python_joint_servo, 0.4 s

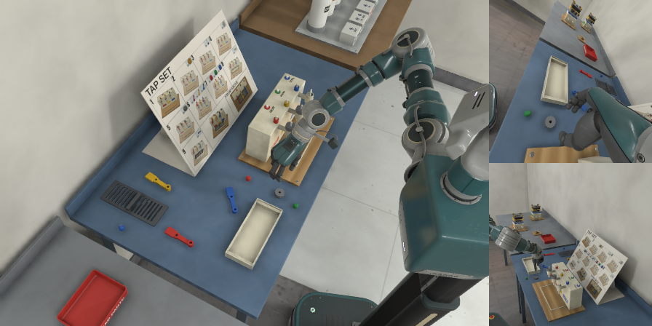R joints 49 94 -87 118 100 -22 -40, 353 -312 916, -1 0 -100, 69 73 -1, 46, tips 15 16 124, 24 77 126, 6 78 125, -10 41 66, -21 39 60. Torso joints 796. Base. Camera 469 510 2042, 1 -60 -80, -99 -11 7
arm.servo_j([0.847, 1.644, -1.516, 2.062, 1.743, -0.392, -0.690])
arm.gripper.move(0.046)
arm.move_thumb(0.015, 0.016, 0.124)
arm.move_index(0.024, 0.077, 0.126)
arm.move_middle(0.006, 0.078, 0.125)
arm.move_ring(-0.010, 0.041, 0.066)
arm.move_little(-0.021, 0.039, 0.060)
torso.move(0.796)
base.move(0.000, 0.000, 0.000)

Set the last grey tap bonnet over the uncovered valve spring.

arm.servo_j([0.785, 1.505, -1.562, 1.926, 1.901, -0.348, -0.993])
arm.gripper.move(0.047)
arm.move_thumb(0.015, 0.017, 0.124)
